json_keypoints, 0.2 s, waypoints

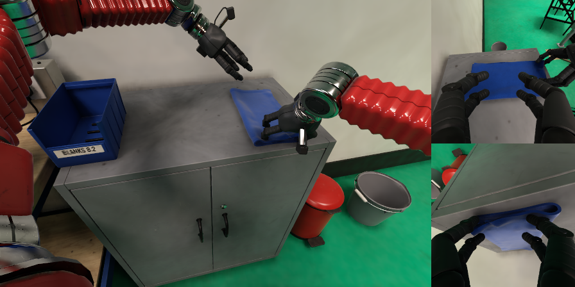R 613 133 927, 46 31 -83, -51 86 4, 81, tips 18 -49 146, 18 48 146, -18 43 147, -18 -43 147. L 680 312 1054, 45 -60 -67, -80 -60 0, 50, tips 18 34 147, 18 -33 147, -18 -33 146, -18 33 147. Camera 120 45 1292, 63 40 -66, 54 -84 0
{"right": {"points": [557.0, 95.2, 1026.8, 638.1, 89.5, 925.1, 587.0, 176.5, 929.6], "thumb": [18.4, -48.7, 145.9], "index": [18.4, 48.3, 146.4], "middle": [-18.4, 43.3, 146.7], "ring": [-18.4, -43.2, 146.8]}, "left": {"points": [625.8, 383.5, 1133.6, 651.4, 290.9, 1053.6, 707.6, 332.9, 1053.7], "thumb": [18.4, 33.5, 147.1], "index": [18.4, -32.7, 146.6], "middle": [-18.4, -33.2, 146.1], "ring": [-18.4, 33.4, 146.5]}}

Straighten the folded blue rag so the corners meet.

{"right": {"points": [557.6, 95.0, 1026.5, 645.8, 77.3, 924.2, 580.6, 188.2, 929.9], "thumb": [18.4, -62.7, 144.9], "index": [18.4, 64.3, 144.4], "middle": [-18.4, 53.3, 146.7], "ring": [-18.4, -53.2, 146.8]}, "left": {"points": [625.4, 383.6, 1133.2, 651.3, 290.8, 1053.4, 707.9, 333.5, 1053.6], "thumb": [18.4, 33.8, 146.6], "index": [18.4, -33.5, 146.6], "middle": [-18.4, -33.4, 146.6], "ring": [-18.4, 33.7, 146.6]}}
